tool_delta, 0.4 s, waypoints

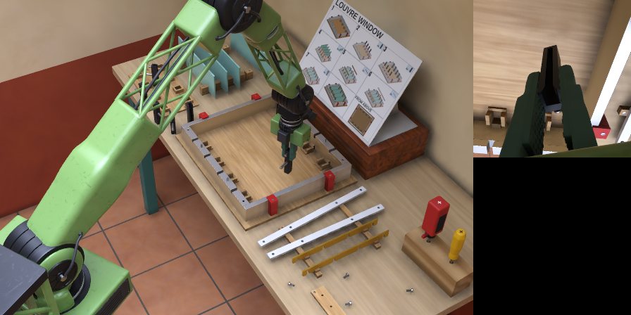R 147 1399 1471, 0 100 0, 79 0 -62, 15. Base. Camera 1493, 0 69 73, 100 1 0

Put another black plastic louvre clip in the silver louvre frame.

R534494498500501431485
